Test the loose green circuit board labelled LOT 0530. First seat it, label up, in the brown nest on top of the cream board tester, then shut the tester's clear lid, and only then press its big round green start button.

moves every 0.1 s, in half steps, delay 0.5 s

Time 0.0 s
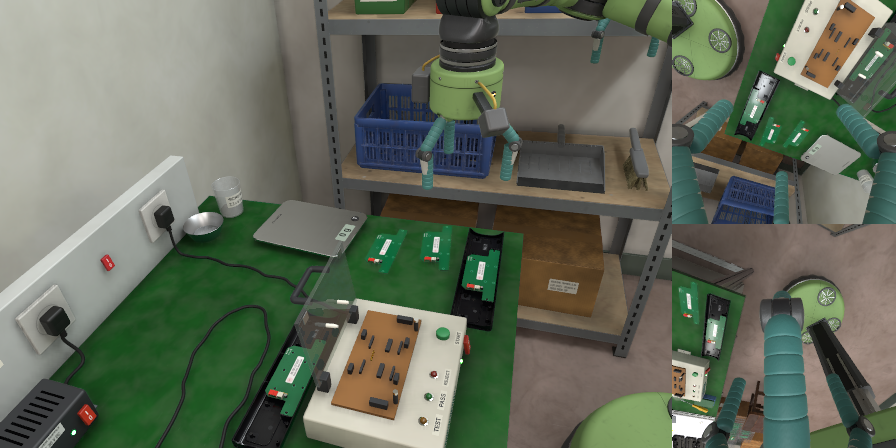C535 R619580480500600500582500557102e681538508 L534587397500600500418500443102e586541443

hold
Le506482499
Le511460495
Le518438490
Le519430483
Le520428479
L500500500500502500488e517430476
L500506510500516500500e517450484
L501516522500536500500e516474496
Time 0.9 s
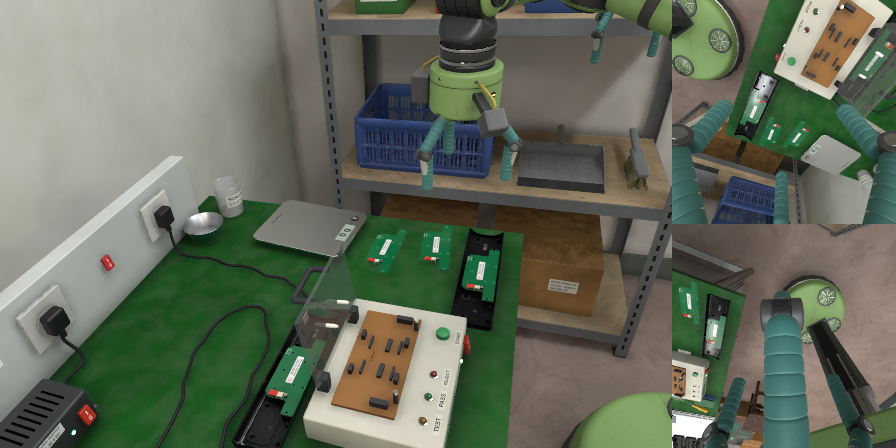C535 R618580480500600500582500557102e681538508 L534587397500600500418500443102e587538443

L500528537500558500500e518494508
L501534547500574500500e519500512
L502538551500582500500e519502512
L502538553500584500500e520504514
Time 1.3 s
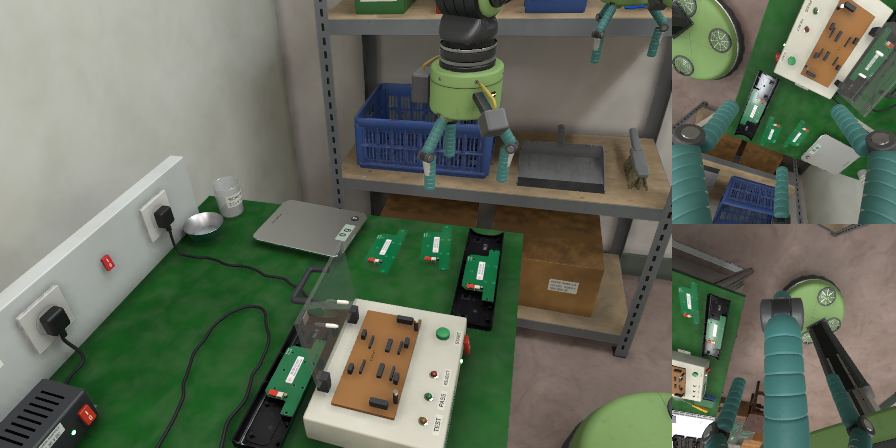C535 R619580480500600500582500557102e681538508 L534587397500600500417500444091e590526439

L503540551500584500500e515504513
L502540551500584500500e515504511
L502540551500584500500
L502540551500584500500
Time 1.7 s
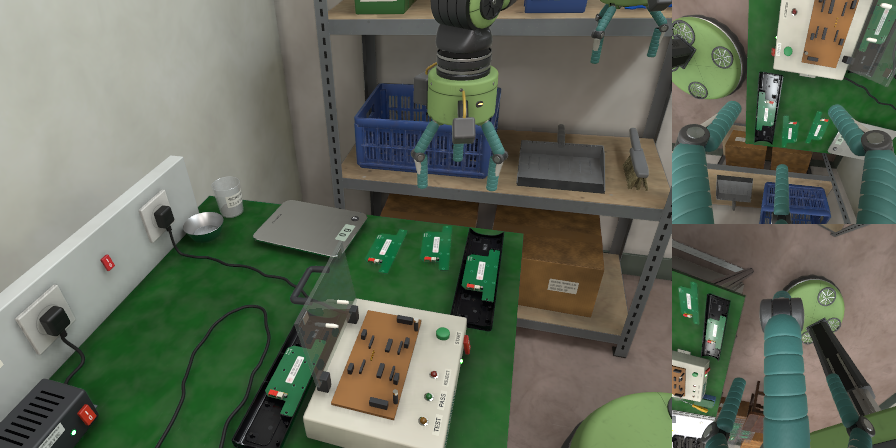C535 R619580480500600500582500557102e681538508 L535592404500600500403500475090e593523439

L503538551500584500500
L503538551500584502500
L502538551502584500500
L502540553502584500500
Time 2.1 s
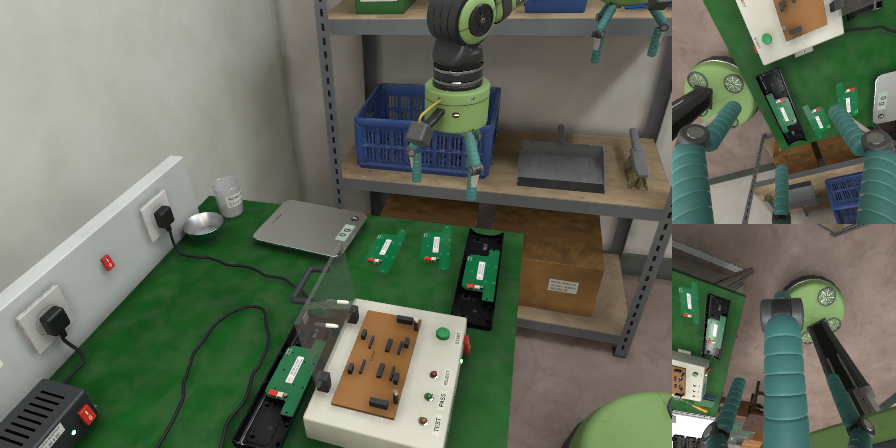C535 R619580480500600500582500557102e681538508 L535599413500600500404500527090e596523441

L502540551500584500500
L502540551500584500500e501506504
L502538551500584500500
L502538553502584500500e500516508
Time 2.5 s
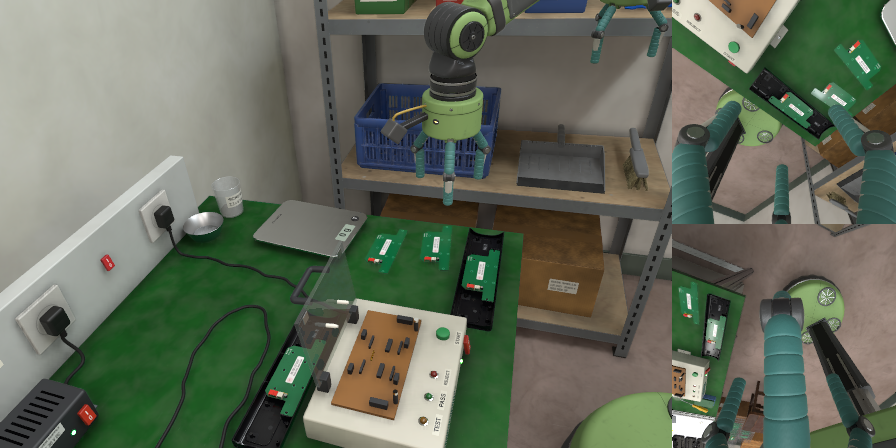C535 R619580480500600500582500557102e681538508 L536606422500600500429500571090e598525443

L503538551502584500500e500520510
L503540551500584500500
L502540553500584500500
L502540551500584500500
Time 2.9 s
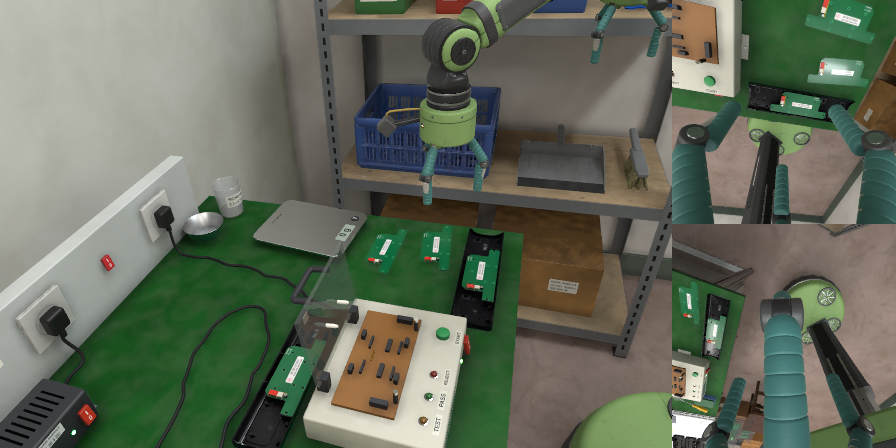C535 R619580480500600500582500557102e681538508 L536613431500600499473501596090e598527445

L502542551502584500500
L502544551502582500500
L502552551502582501500
L502560551500582502500
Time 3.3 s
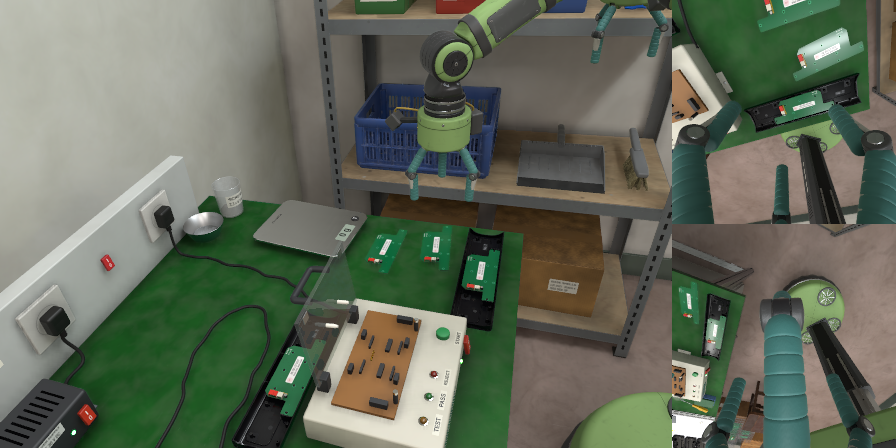C535 R619580480500600500582500557102e681538508 L536620440500600500524500597090e598530446

L503580547500578502500
L502598543500570500500e482576510
L500614529500548500500e491594512
L500618516500526500500e488604509
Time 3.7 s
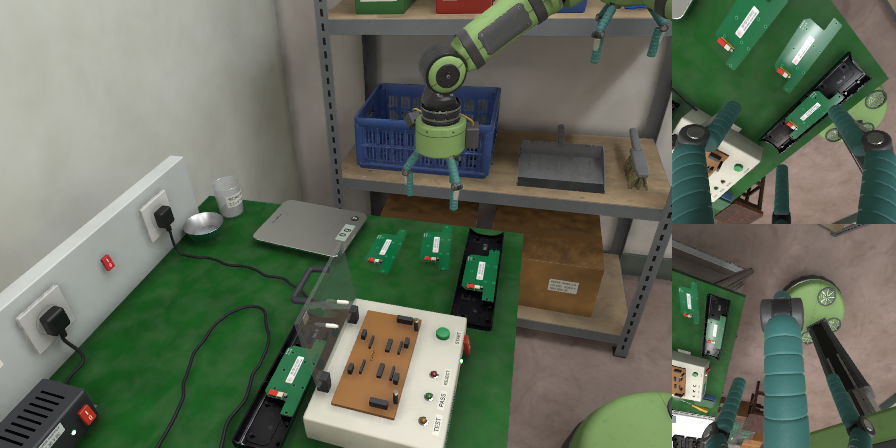C535 R619580480500600500582500557102e681538508 L537627449501600500569500573090e597534447

Re500500500 L501606504e493592504
L502586500e494578499
L500552498502500501500e500552500
L500524500
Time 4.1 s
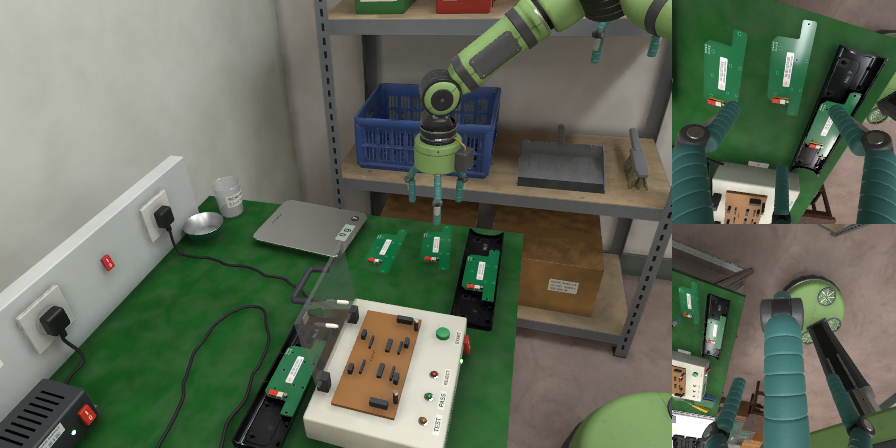C535 R619580480500600500582500557102e681538508 L537642457500600499594500534090e594542448

hold
hold
hold
L503508503
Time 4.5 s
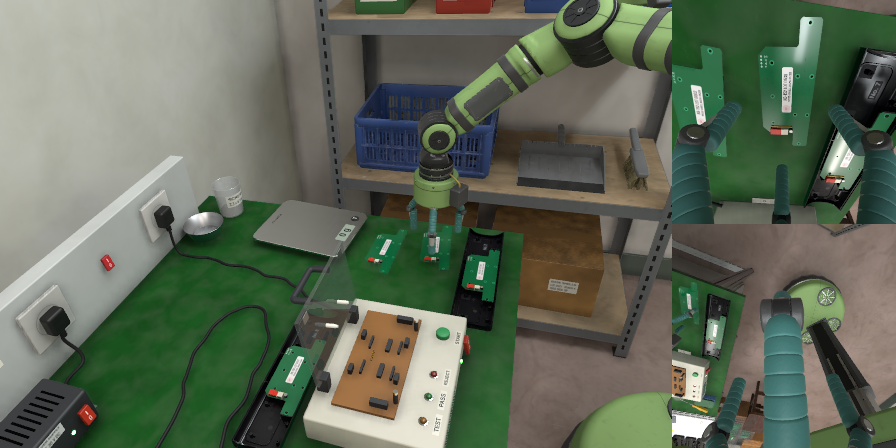C535 R619580480500600500582500557102e681538508 L537660458500600499596500528090e592559449

L503518505
L506528507
L503530505500498500500
L502528501
L500522500
